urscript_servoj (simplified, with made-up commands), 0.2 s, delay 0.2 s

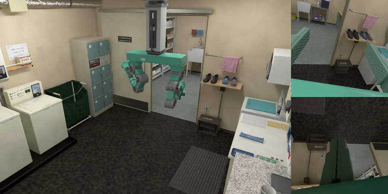R joints -1 -60 31 134 155 102 130, 272 -202 333, 35 12 -93, -34 94 0, 0. L joints 57 -61 82 105 108 -93 155, 379 397 712, 95 -30 0, -30 -95 0, 104. Torso joints 632. Base. Camera -1911 -828 1359, 82 41 -40, 44 -90 0
right: servoj([-0.0194, -1.0423, 0.5388, 2.3466, 2.7026, 1.7877, 2.2679])
right: rq_move(255)
left: servoj([1.0024, -1.0711, 1.4382, 1.8397, 1.8936, -1.6222, 2.7085])
left: rq_move(1)
set_torso([0.632])
set_base([0.000, 0.000, 0.0000])

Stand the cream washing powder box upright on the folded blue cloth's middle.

right: servoj([-0.0133, -1.0428, 0.5395, 2.3471, 2.7036, 1.7881, 2.2615])
left: servoj([0.9996, -1.0743, 1.4360, 1.8440, 1.8904, -1.6186, 2.7075])
set_base([-0.012, 0.081, 0.0485])
